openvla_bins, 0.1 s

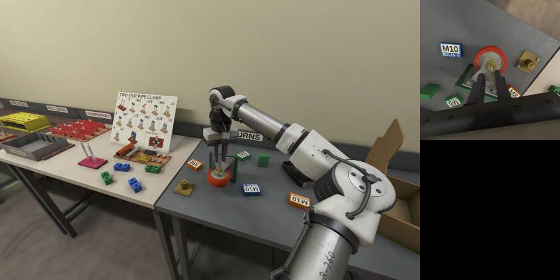R 36 67 578, 0 87 49, -94 16 -28, 20. Base. Camera 515, 0 -87 -49

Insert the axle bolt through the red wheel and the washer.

128 134 131 128 128 128 1 128 128 128
